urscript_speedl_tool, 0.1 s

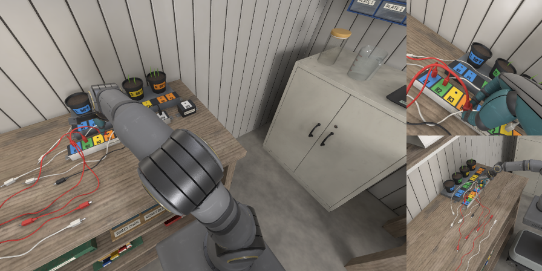R -339 442 411, -23 96 -14, -52 0 85, 0, tips 13 31 104, 13 50 105, 5 38 53. Base. Head -30 49. Camera 571, 0 75 66, 100 0 0

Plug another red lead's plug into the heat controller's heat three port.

speedl(in_tool([0.044, 0.166, 0.057, 0.03, 0.85, 0.00]), a=5)
rq_move(255)
set_thumb([0.000, 0.000, 0.000])
set_index([0.000, 0.000, 0.000])
set_middle([0.000, 0.000, 0.000])
set_base([0.000, 0.000, 0.00])
set_head([0.00, 0.00])
